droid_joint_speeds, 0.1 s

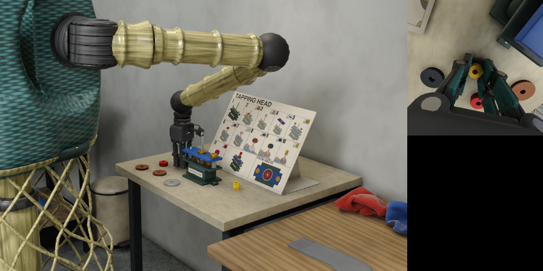R joints 87 29 60 114 -107 -63 -8, 578 -26 23, 0 0 -100, -99 -13 0, 22. Torso joints 828. Base. Camera -811 -1478 708, 69 67 -28, 70 -72 1

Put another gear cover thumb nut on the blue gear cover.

[0.27, 0.03, -0.03, 0.15, 0.21, -0.01, -1.32, 1.00, -0.012, 0.000, 0.000, 0.00]
